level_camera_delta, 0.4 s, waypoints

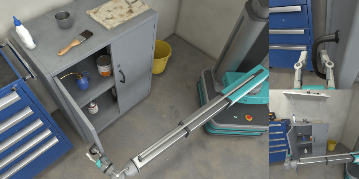R -235 1036 323, -77 -1 64, 64 0 77, 26. Camera 1608, 0 82 57, 100 0 0

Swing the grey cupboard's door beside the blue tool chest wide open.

R540500451499500500499
